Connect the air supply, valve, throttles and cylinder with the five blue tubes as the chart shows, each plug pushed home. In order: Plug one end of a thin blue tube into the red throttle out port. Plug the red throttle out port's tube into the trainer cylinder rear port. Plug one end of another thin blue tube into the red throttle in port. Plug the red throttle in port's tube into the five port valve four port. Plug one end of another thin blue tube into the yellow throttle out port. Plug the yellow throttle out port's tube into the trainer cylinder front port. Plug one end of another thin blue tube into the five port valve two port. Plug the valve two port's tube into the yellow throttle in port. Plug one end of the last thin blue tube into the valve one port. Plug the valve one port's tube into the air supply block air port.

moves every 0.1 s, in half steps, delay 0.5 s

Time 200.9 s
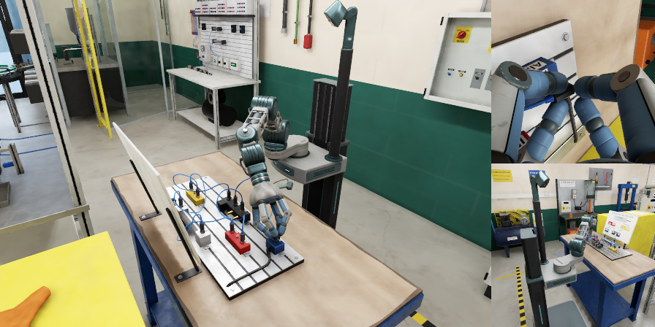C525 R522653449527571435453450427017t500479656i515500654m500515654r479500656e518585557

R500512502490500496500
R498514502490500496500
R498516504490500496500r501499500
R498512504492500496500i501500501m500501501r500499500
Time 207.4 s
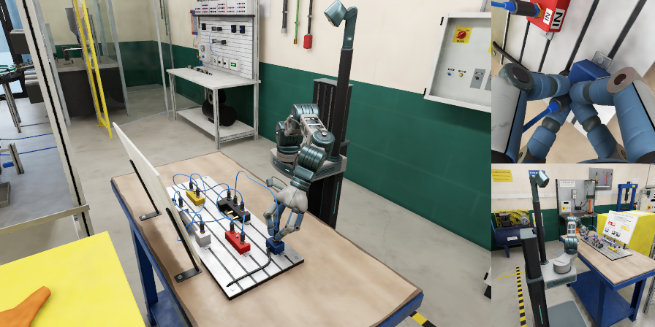C525 R523657452458584466588547509007t500483655i508500651m500509652r484500655e556590541

hold
R498518498
R498508498
R498500498
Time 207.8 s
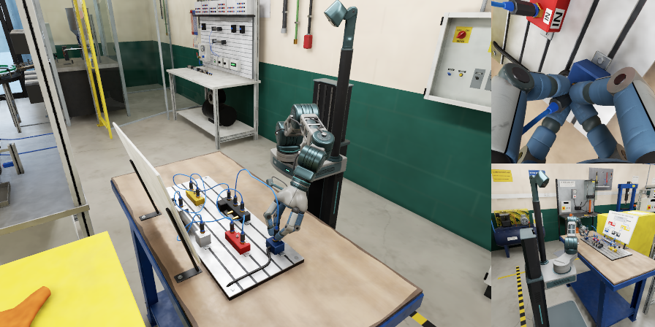C525 R523657452458584466588547508007t500483655i508500651m500509651r484500655e556590541

R498494498
R498492498
R500494496t500530479i466500470m500465469r542500463
R500502498t500525484i472500477m500470476r537500471
R500510500t500522487i475500482m500474481r533500476
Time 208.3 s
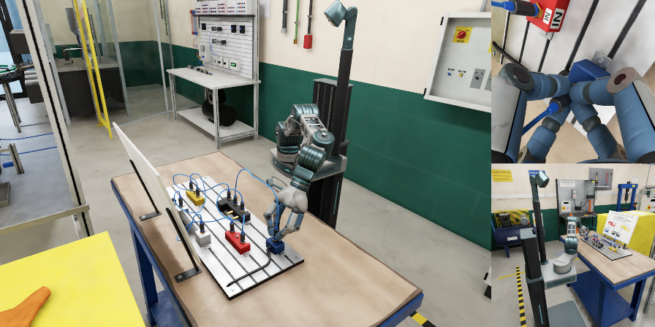C525 R523657452458585467588547509007t500483655i508500651m500509651r484500655e556590541

R500514502m500474480
R500518502t500524485i473500479m500472478r536500473
R500520500t500527482i469500474m500468473r540500468
Rt500530478i465500468m500464467r543500462
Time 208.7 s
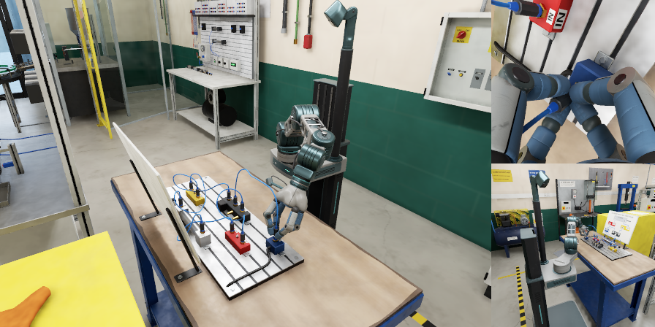C525 R523656451458585467588547509007t500483655i508500651m500509652r484500655e556590540

Rt500532477i464500466m500463465r544500459
hold
hold
R498510500504500498500
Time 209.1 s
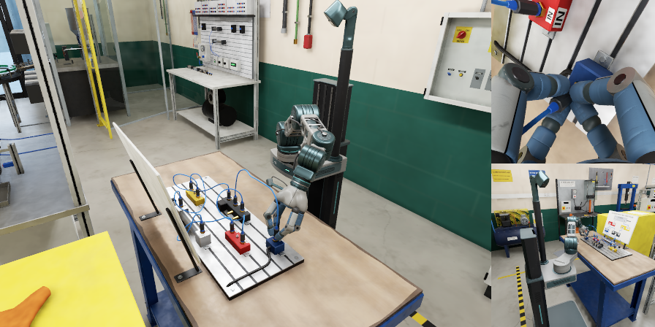C525 R523657451458584466588547509008t500483655i508500651m500509652r484500655e556590541

R498504502504500496500
R498498502504500494500
R498496504504500494500
R500496502502500496500t500529479i466500469m500465468r543500462
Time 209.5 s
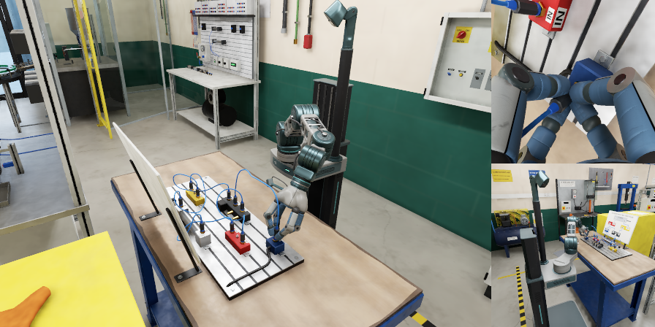C525 R523657451458584466588547508007t500483655i508500651m500509652r484500655e556590541

Rt500525484i471500477m500470476r537500471
R500504500500500498500t500522487i475500482m500474481r533500476
R500508500i475500481m500474480
R498510500r534500475
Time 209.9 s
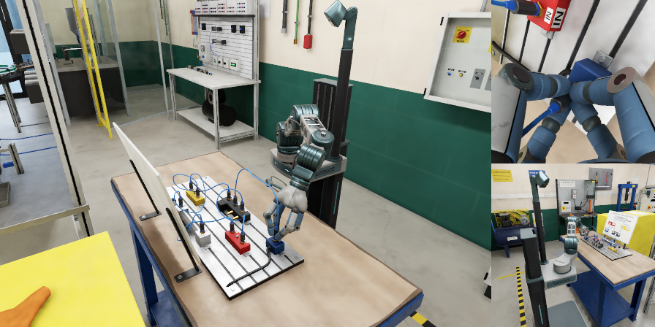C525 R523657451460586468589545509007t500483655i508500651m500509652r484500655e555590540

R500510500t500526483i471500476m500469475r538500470
R500510500t500529480i467500471m500466470r541500465
Rt500532477i464500466m500463465r545500459
hold
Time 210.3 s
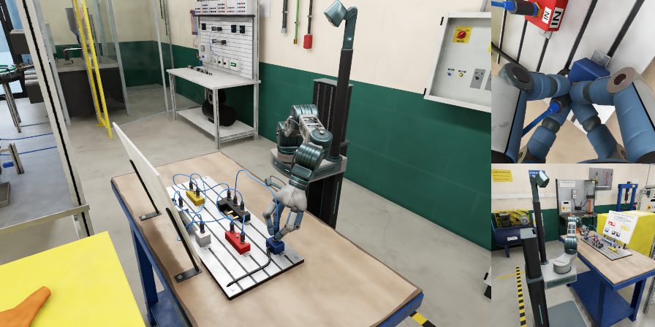C525 R523657452462587468590543510008t500483655i509500651m500509652r483500655e555590541

hold
hold
hold
hold
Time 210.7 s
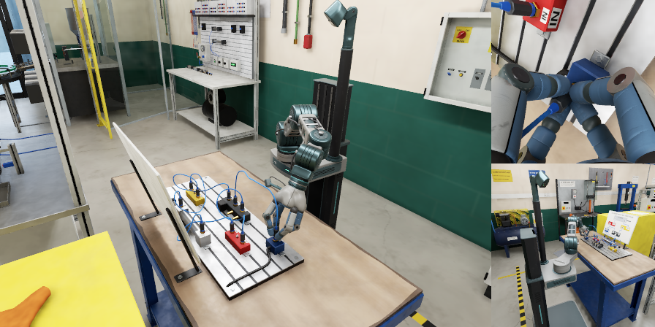C525 R523657452462587468590543509007t500483655i508500651m500509652r484500655e555590541

R500500500500500500500
hold
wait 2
Rt500528481i468500472m500466471r541500465
Rt500524485i473500479m500472478r536500473
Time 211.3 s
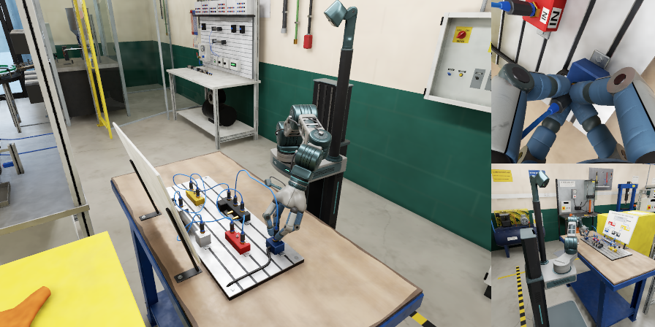C525 R523657452462587468590543509007t500483655i508500651m500509652r484500655e555590541

R500504498t500519489i480500485m500478484r529500480
R500510498502500500500t500514493i486500492m500485491r522500487
R500514500t500509496i494500497m500492496r515500492
Ri493500497
Ri493500496m500491495
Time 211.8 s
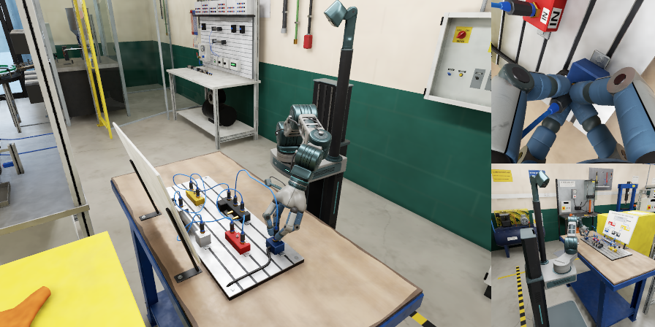C525 R523657452462586468590543509007t500483655i508500651m500509652r484500655e555590541

Ri494500497m500492496r515500492
Rt500509496m500493496r514500492
R498514498504500498500t500508497i495500498m500494497r513500493
R496512498510502492500
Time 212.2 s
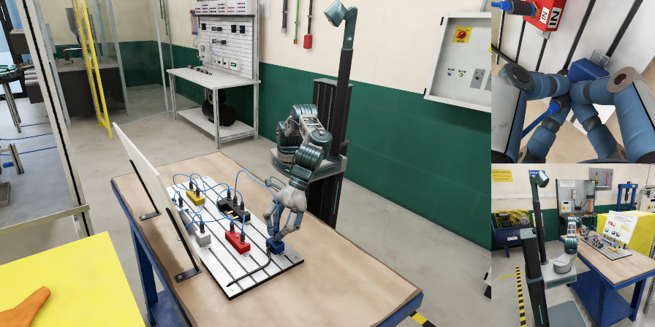C525 R523657452461586468590543509009t500482655i509500652m500510652r483500656e555590540

R494508494514504490500i496500498m500494497
R494508494516504490500r512500493
R500510502512502488500i496500498e533578451
Re521548475
hold
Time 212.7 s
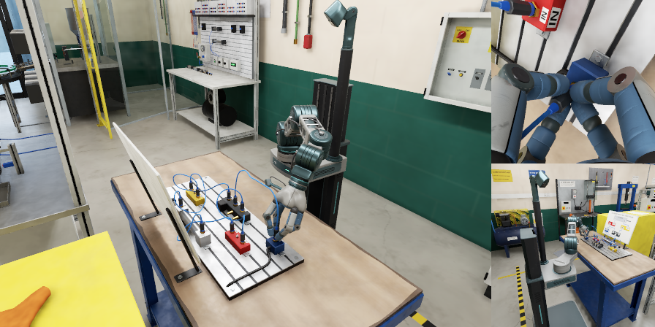C525 R523657452463588470591541510010t500482656i509500652m500511653r483500656e555592539

Rm500494497r511500495
hold
hold
hold
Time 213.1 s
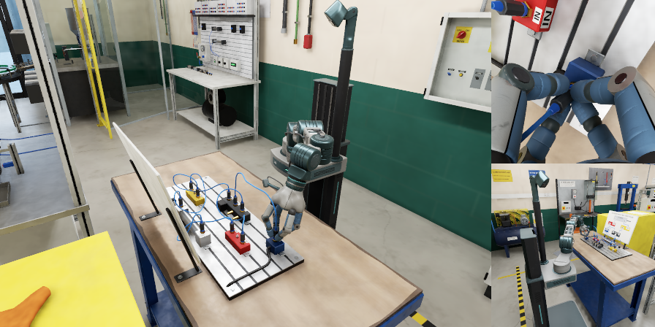C525 R523658452469593478593534512010t500482656i510500652m500511653r483500655e560604531

hold
hold
hold
hold
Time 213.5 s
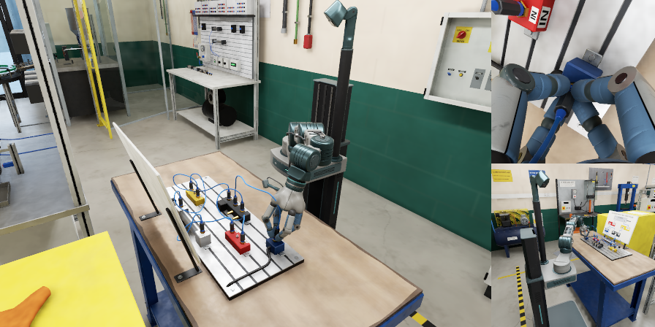C525 R523658452469592478593534512009t500483656i511500652m500511653r483500655e561605531

hold
hold
hold
hold
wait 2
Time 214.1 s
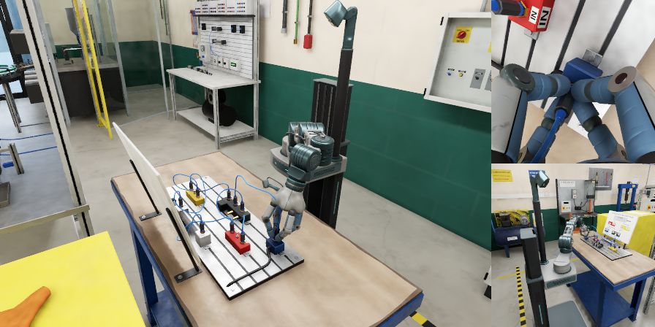C525 R523658452469592478593534512009t500483656i511500652m500511653r483500655e561605531

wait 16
Rt500507496i495501498r511501495
Ri495501498r511501495
Ri495501498r511501495
Ri495501498r512501495
Rt500506497i495501497r512501494
Rr512502493
Rt500504499i496500498m500495497r509500495
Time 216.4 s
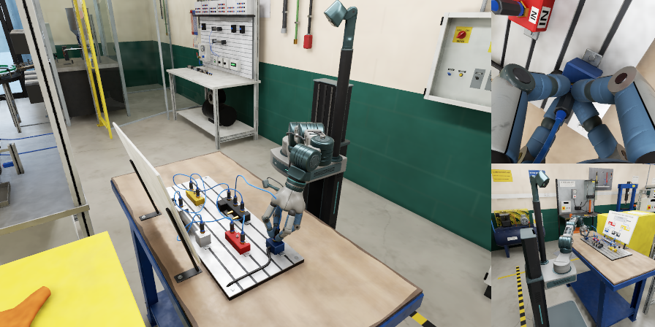C525 R523658452469592478593534512009t500483655i511500653m500511653r482500656e561605531

Ri496500499r505500498
Rt500501500i498500499m500498499r503500499
Rt500502499i496500498m500496498r505500498
Rt500503499i495500498r506500497
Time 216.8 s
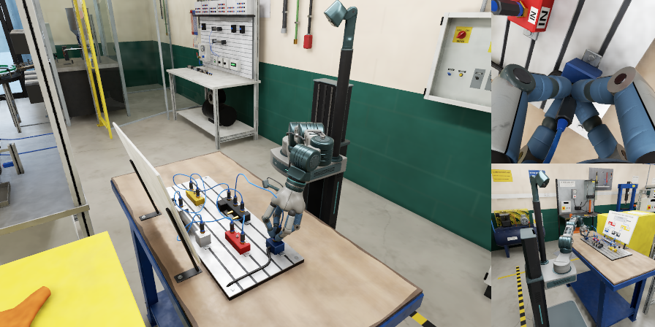C525 R523658452469593478593534512003t500487653i509500652m500509652r488500653e561605531

hold
hold
R494494494496502502500t500501499i498500499m500498499r504500498e477460521
R496490496490500504500t500499500i501500500m500501501r501500500e455424545
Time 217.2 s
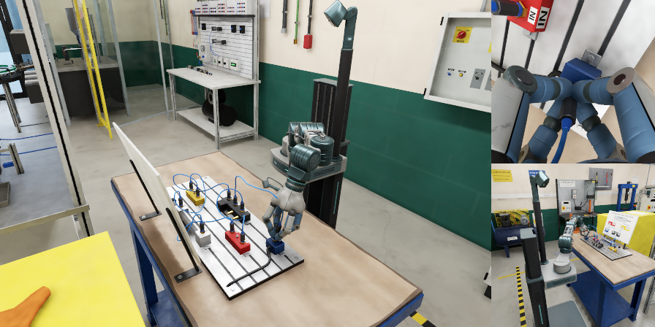C525 R523658452469593478593534512003t500487654i509500652m500509652r488500653e561605531

R496488500486498502500t500498501i502500501m500503502r498500501
R500486502484500500500t500498501i502500501r496500502
R502484502486500500500t500498502i503500502m500501501r498500501
R500486502488498502500t500498501i503500502m500502501
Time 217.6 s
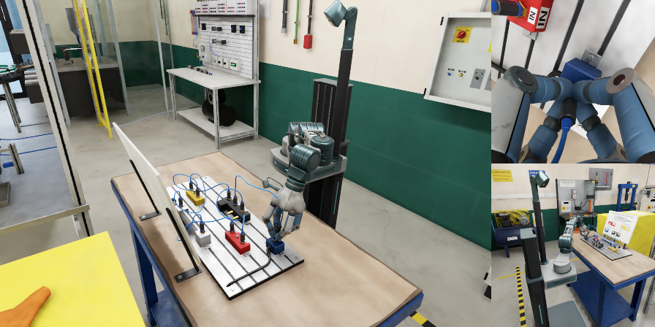C525 R523658451468592477593535510004t500487654i510500653m500510653r488500653e559601532

Ri503500502r499500501
Rt500499501
Rm500501501
Rt500498502i503500502m500504502r497500502
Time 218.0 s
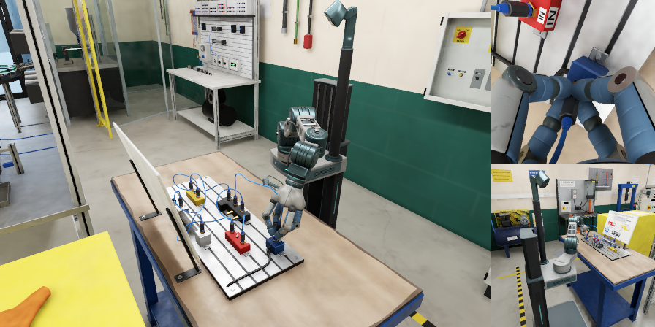C525 R523655452467589468593537507009t500485656i512500654m500513655r485500655e552590541

Rt500503501i500500502m500500502r502500502
R500502498
R498504496t500502499i498500499m500498499r502500499
R498506496t500502498i497500498m500497498r503500498
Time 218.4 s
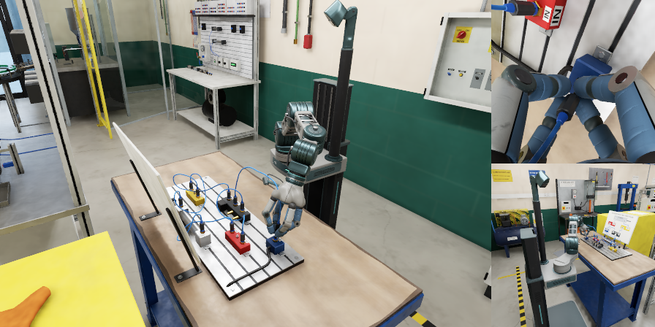C525 R523654451467588466592538507012t500483656i514500656m500514655r484500656e551588543

R498508498t500503499i496500498m500495498r503500498
Ri497500499m500496499
R500502500
hold
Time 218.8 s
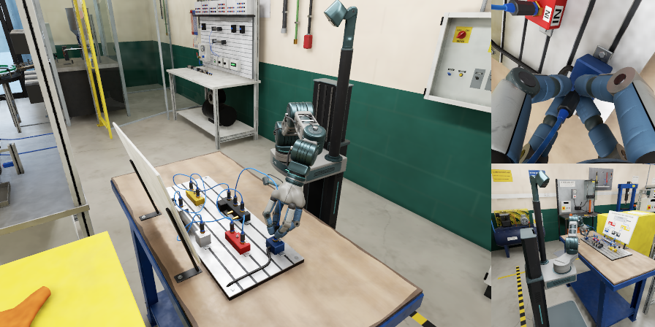C525 R523655451467588466592538507012t500485657i515500657m500515657r484500657e551588542

hold
R498500498
R496500498t500501499m500498499
R496500498t500501500i499500500m500499500r501500500
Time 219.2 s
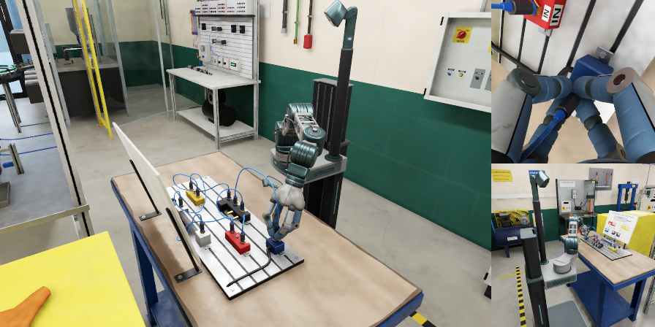C525 R523656451467588466592538507009t500486657i514500657m500514657r485500657e551589542

Rt500499500i501500500m500501500r499500500
Rt500497500i503500500m500503500r496500500
Rt500496500i504500500m500503500
Ri503500500m500503500
Ri501500500r499500500
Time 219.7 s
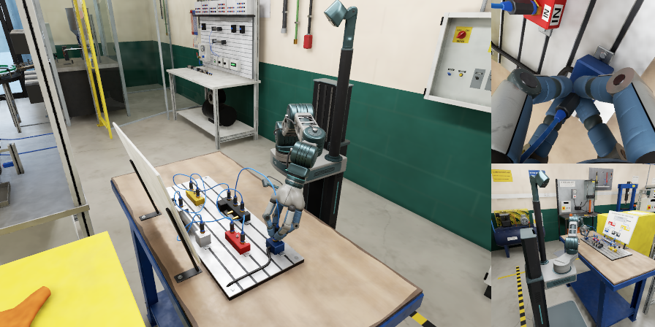C525 R522656450467588466592538507009t500486657i514500657m500514657r485500657e551589542

Rr501500500
Rm500503501
hold
hold
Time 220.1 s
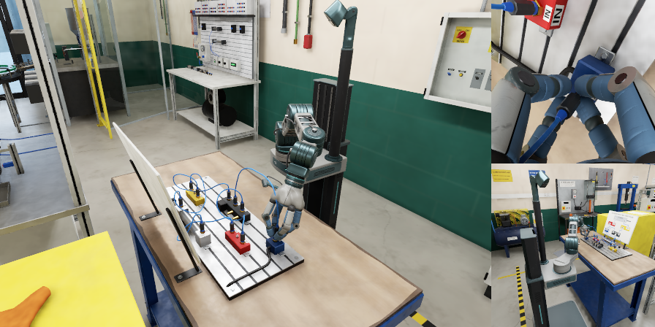C525 R522656450467588466592538507015t500483657i517500657m500516657r482500657e551589542

hold
Rm500502501
hold
R498496500
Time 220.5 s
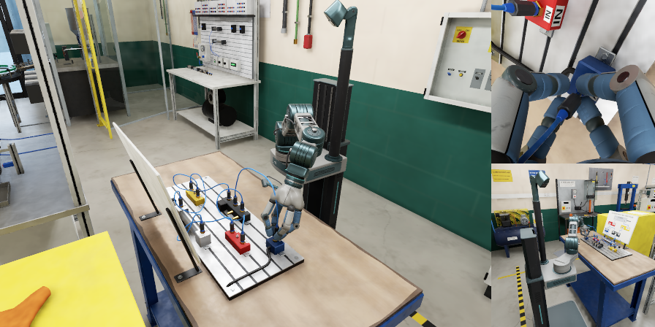C525 R522656450467588466592538507016t500482658i517500657m500517656r482500657e551589542

R496492500t500498500i502500500m500503500r498500500
R494490500t500496500i504500500m500505500r496500500
R492492502t500497500i503500501m500502500r497500501
R494494502t500493500i507500501m500506500r492500501
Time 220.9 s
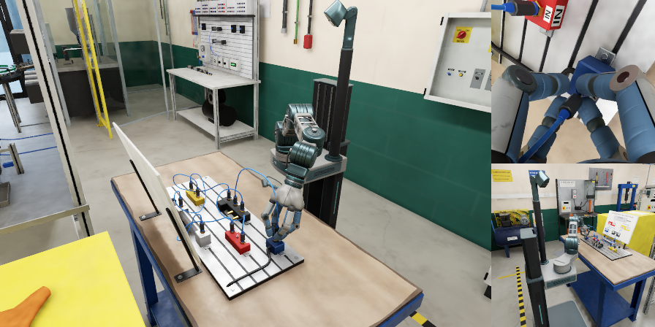C525 R522656450467588466592538507018t500482658i517500657m500519657r483500657e551589542

Ri506500500m500504500
hold
R500500500i503500500
hold
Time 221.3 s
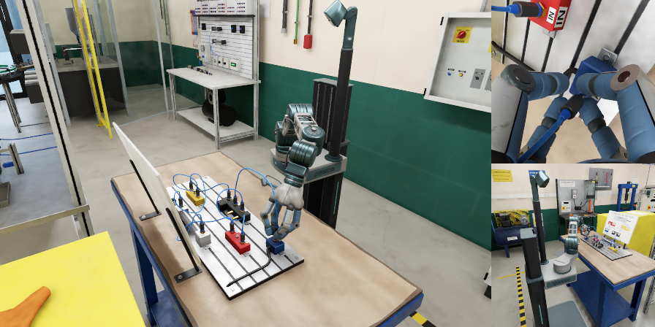C525 R521654450467588466592538507024t500480658i520500657m500522657r481500657e551589542

hold
hold
R502500502496496500500
R506500506490490502500
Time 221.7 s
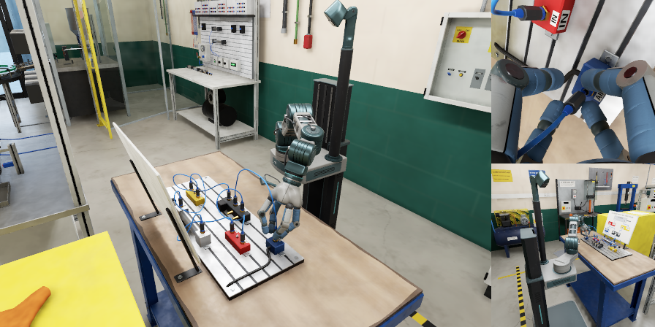C525 R521654450467588466592538507034t500474658i526500657m500526658r474500658e551589542

R508498510488488502500
R512498510488488500500
R510500508490490500500
R506500506492492500500
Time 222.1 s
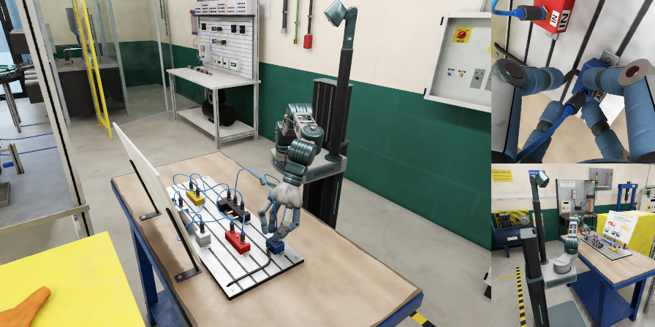C525 R521654450467587463592538508034t500473658i526500657m500527658r473500658e550588543

R504498504
hold
hold
hold
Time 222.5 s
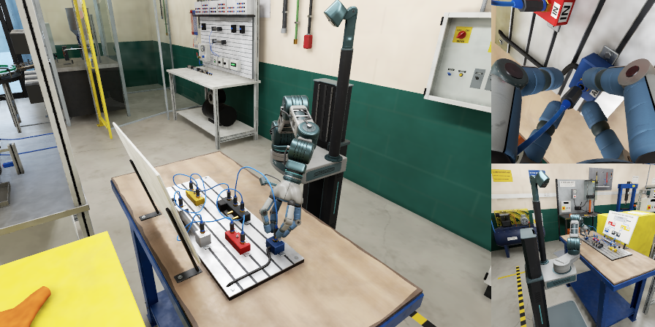C525 R523654452470583454591540512034t500473658i526500657m500527658r473500658e547582550

R496500496506498496500t500501500i499500500m500499500r502500500
R494498490512496492500t500504499i494500498m500494498r507500498
R490496488514494490500t500504500i496500500m500496500r504500500
R492494490512494492500t500503499i496500498m500496498r504500498
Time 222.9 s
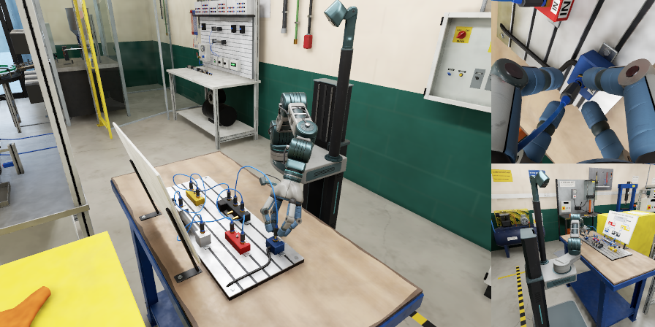C525 R523654452470583452591540513034t500473658i526500657m500527658r473500658e546581552

Rt500501501i500500501m500499501r500500501
R500498498502500498500t500502499i497500499m500497499r504500499
Rt500499501i502500501m500502501r499500501
R498500500t500503499i496500499m500497499r504500499
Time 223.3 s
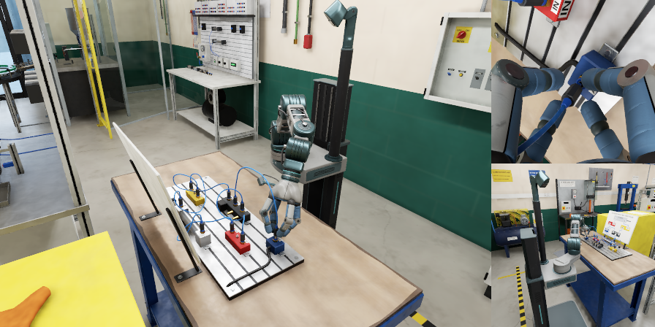C525 R523653451475587458592535518028t500476657i523500657m500523657r478500657e545584548

Rt500504501i497500501m500497501r503500501
Rt500510500i491500501m500491501r504500501
Rt500504501i497500501m500495501r504500501
Rt500505500i495500500m500495500r505500500
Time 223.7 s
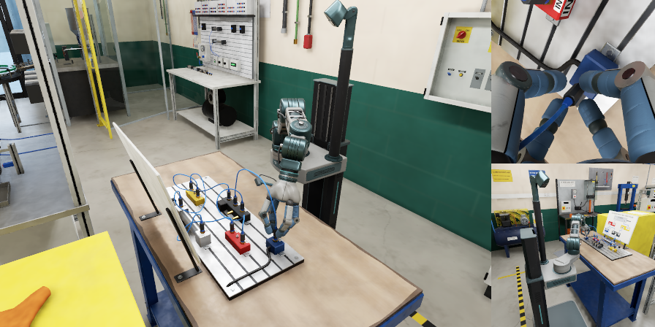C525 R522653450478589460593532520024t500478657i521500657m500521657r480500657e544585546

Rt500502498i497500498m500497498r504500498
Rt500506497i492500496m500492496r508500496
Rt500503498i494500497m500494497r505500497
hold
